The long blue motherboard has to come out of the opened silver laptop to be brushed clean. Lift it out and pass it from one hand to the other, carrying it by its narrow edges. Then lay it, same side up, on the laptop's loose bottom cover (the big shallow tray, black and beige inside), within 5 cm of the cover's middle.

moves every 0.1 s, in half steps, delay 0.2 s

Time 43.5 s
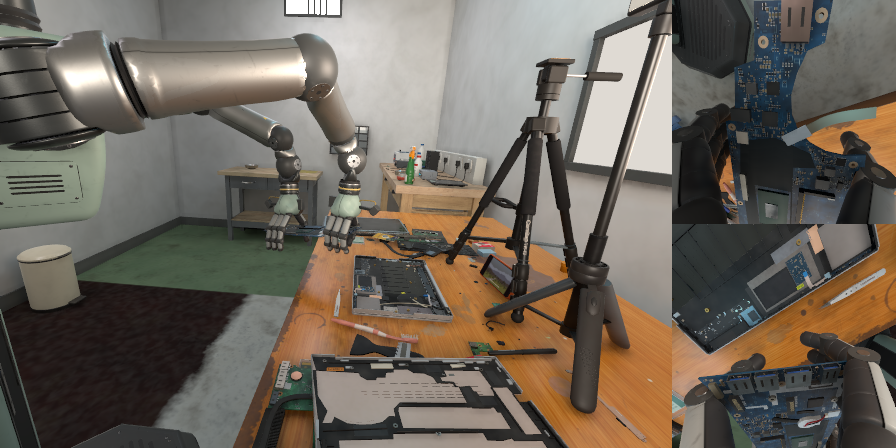C517 R507575446496600498449496414047t500470640i523526644m500534644r477535644e483476382 L465583466506598483557511582126t500577642i523430646m500430646r477431646e392479489

Lt500494503
hold
Lt500495502
Lt500496502
hold
Lt500497501
hold
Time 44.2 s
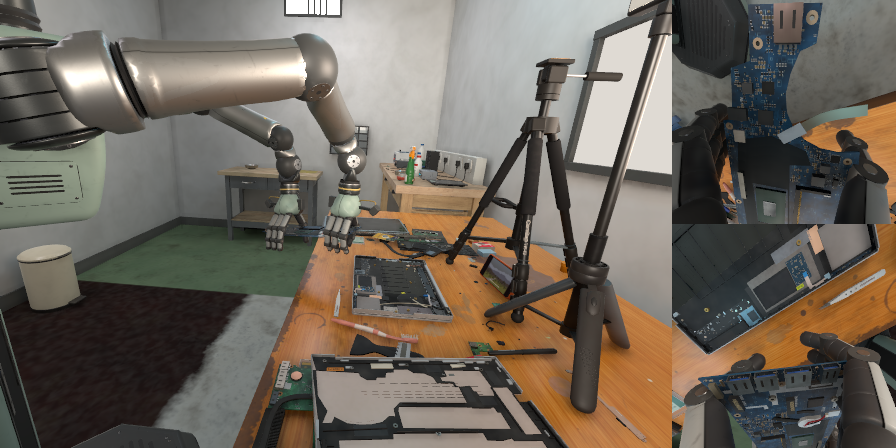C517 R507575445496600497450496414047t500470640i523526644m500534644r477535644e483475382 L465583466506598483557511582123t500571645i523430646m500430646r477431646e392479489

L496492502
L492480508
L487462516e488476504
Rt500521497m500480497 L479446525t500501500e480462507
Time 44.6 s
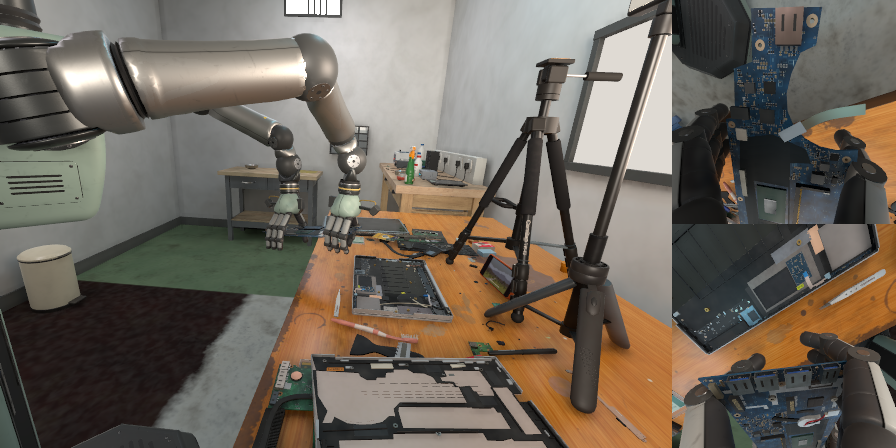C517 R507575446496600498449496414047t500470640i523526644m500534644r477535644e483475382 L465581467506598483557511582121t500569646i523430646m500430646r477431646e391478489

L471438531
L461438533
R500498492500498502500 L443448534t500501499
R507496480500496502500 L423462531
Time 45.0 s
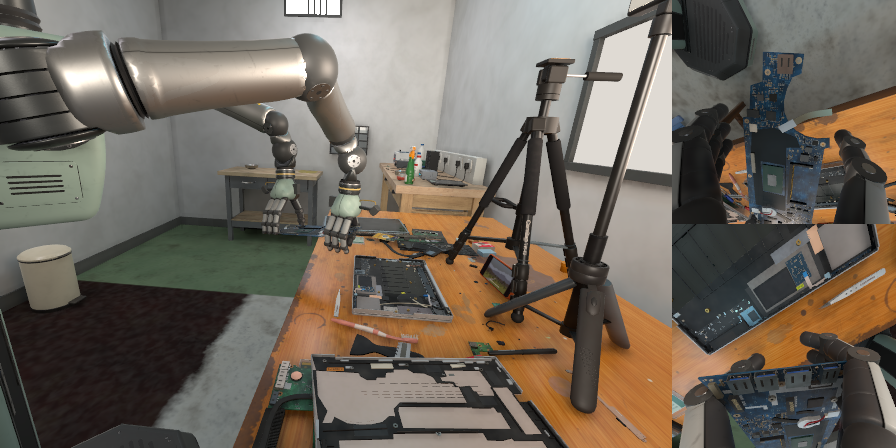C517 R507575446495600498449496414046t500469641i523526644m500533644r477535644e483476382 L459569473506598483557511582122t500570646i523430646m500430646r477431646e383469493

R519496459502494502500 L409470531
R530496439502490500500 L405474529
R535496427502486502500 L411478525
R541494418502484502500e528504435 L419480523e431484518
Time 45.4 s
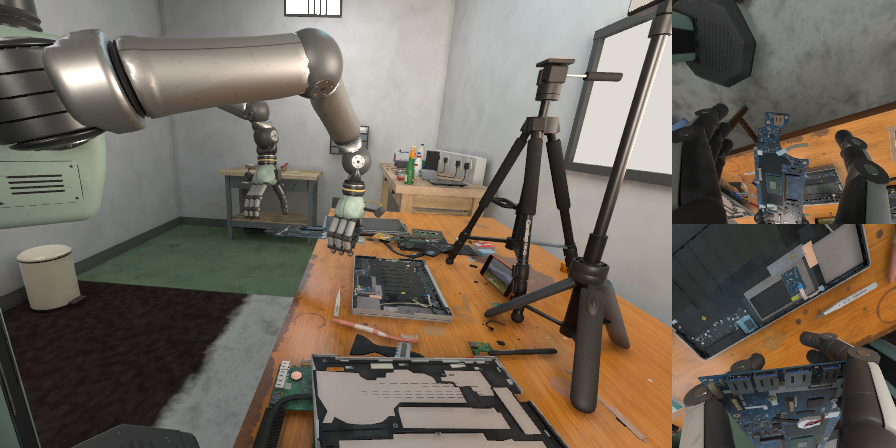C517 R511575438495600498453496412046t500469641i523526644m500533644r477534644e487474375 L441562481506598483557511582123t500571645i523430646m500430646r477431646e365464502

R545494412502484502500 L431482518
R545496410500484502500 L450486512
R545494412500484502500e516504437 L470492507
R543494414502486502500e516512437 L488496504
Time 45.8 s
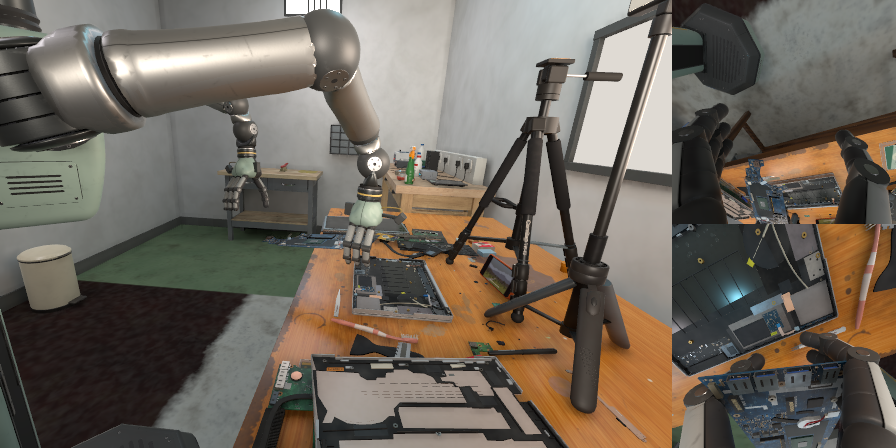C517 R520574419495600498464496407046t500469641i523526644m500533644r477534644e492473359 L426559485506598483556511582123t500571645i523430646m500430646r477431646e351461505

R545496412502486502500
R545494412502484502500
R543494414500484502500
R543494416500484502500
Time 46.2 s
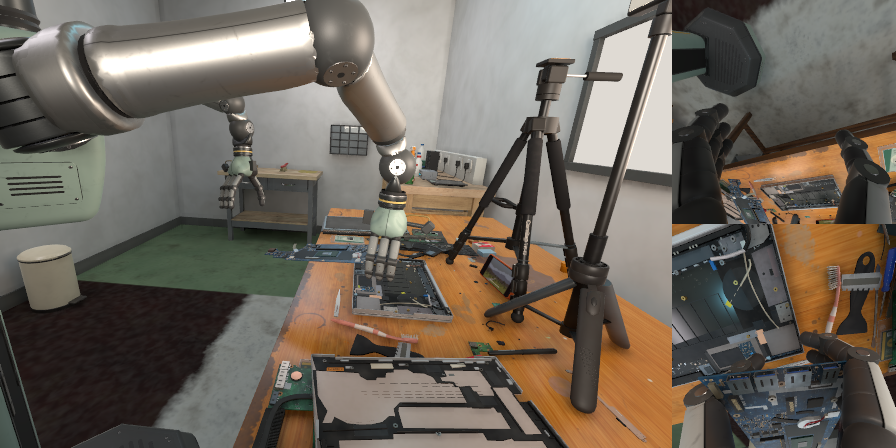C517 R530574400494600499476498403046t500469641i523526644m500533644r477534644e495474344 L425558486506598483557511582123t500571645i523430646m500430646r477431646e349461505

R543494414500484502500e505516458
R541494414500486502500t500521498i500485498m500482497r500478496e503514460
R543496412500486502500e499506466
R543494414502484502500e499504474
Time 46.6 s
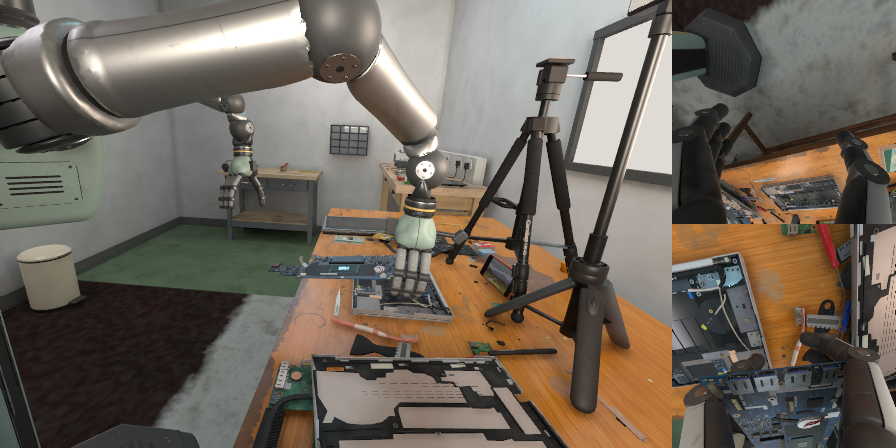C517 R540573382493600499487498401047t500469641i523526644m500533644r477534644e495476333 L425558486506598483557511582123t500571645i523430646m500430646r477431646e349461506

R543494414502484502500e499508476
R543496416500484502500e499512484
R541498416500486502500e502516494
R539500419500488502500
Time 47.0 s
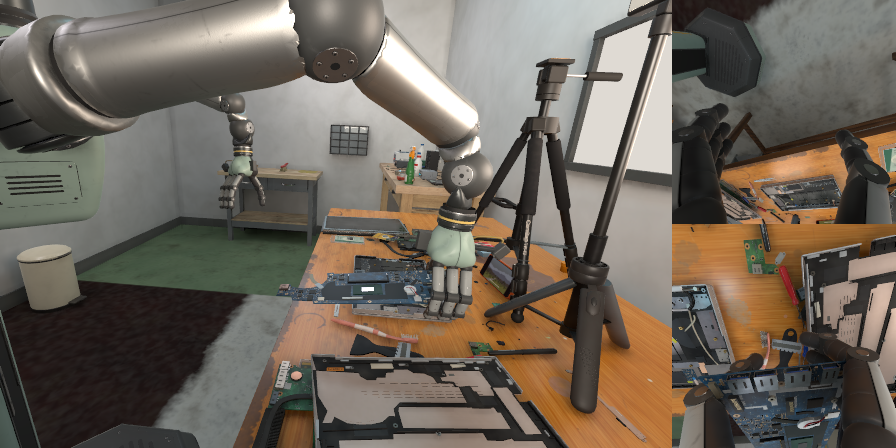C517 R550573363492600500500500400047t500467642i523526644m500532643r477533644e495477326 L425558486506598483557511582123t500571645i523430646m500430646r477431646e350461506

R537504423500490500500
R536508429
R534512431
R532516433
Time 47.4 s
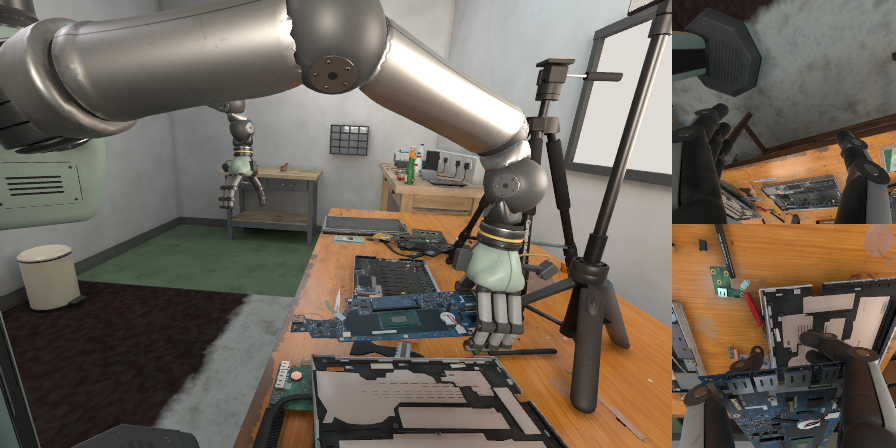C517 R558574346492600500507500400047t500467642i523526644m500532643r477533644e495480325 L425558486506598483557511582123t500571645i523430646m500430646r477431646e350461505

R526522445
R515530463
R503534484
R498532494e505540520
